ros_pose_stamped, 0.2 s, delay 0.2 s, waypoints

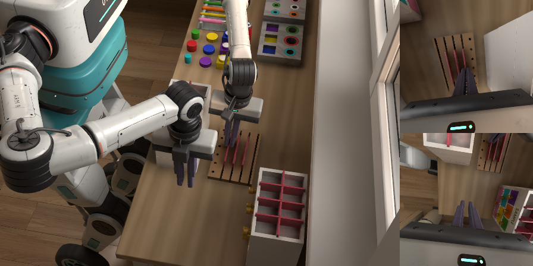R 417 -250 157, 0 0 -100, 100 8 0, 13. L 463 -14 39, -6 0 -100, -99 -8 6, 3. Base. Camera 638 -865 1090, -19 62 -76, 95 30 0
right_pose: {position: {x: 0.4168, y: -0.2502, z: 0.1568}, orientation: {x: 0.680, y: 0.734, z: -0.001, w: 0.000}}
right_gripper: {position: 0.0129}
left_pose: {position: {x: 0.4625, y: -0.0143, z: 0.0394}, orientation: {x: 0.734, y: -0.679, z: -0.024, w: 0.022}}
left_gripper: {position: 0.0032}
base: {forward: 0.0000, left: 0.0000, turn_left: 0.000}

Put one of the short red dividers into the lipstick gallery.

right_pose: {position: {x: 0.4168, y: -0.2498, z: 0.1572}, orientation: {x: 0.680, y: 0.734, z: -0.001, w: 0.000}}
left_pose: {position: {x: 0.4672, y: -0.0131, z: 0.0895}, orientation: {x: 0.693, y: -0.720, z: -0.020, w: 0.026}}
left_gripper: {position: 0.0000}
base: {forward: -0.0001, left: 0.0000, turn_left: 0.000}
